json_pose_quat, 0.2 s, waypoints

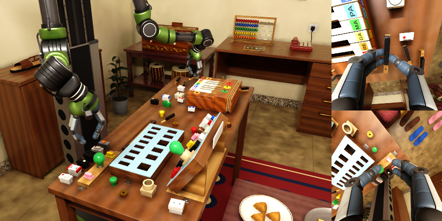R 442 -398 1020, 0 0 -100, -42 -91 0, 24, tips 0 -21 145, 12 20 147, -12 20 147. L 265 561 918, 0 -1 -100, -100 4 0, 7, tips 0 11 145, 12 -13 146, -12 -12 146. Base. Camera 1099 -889 1511, -52 72 -45, 81 58 0
{"right": {"position": [0.442, -0.398, 1.020], "rotation": [0.001, 0.976, -0.217, -0.001], "gripper": 0.024, "thumb": [0.000, -0.021, 0.145], "index": [0.012, 0.020, 0.147], "middle": [-0.012, 0.020, 0.147]}, "left": {"position": [0.265, 0.561, 0.918], "rotation": [0.001, 0.692, -0.721, 0.003], "gripper": 0.007, "thumb": [0.000, 0.011, 0.145], "index": [0.012, -0.013, 0.146], "middle": [-0.012, -0.012, 0.146]}, "base": [0.000, 0.000, 0.000]}

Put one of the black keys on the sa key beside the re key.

{"right": {"position": [0.443, -0.397, 1.020]}, "left": {"position": [0.297, 0.565, 0.933], "rotation": [0.007, 0.564, -0.826, 0.006], "gripper": 0.000, "thumb": [0.000, 0.002, 0.141], "index": [0.012, -0.005, 0.143], "middle": [-0.012, -0.004, 0.143]}}
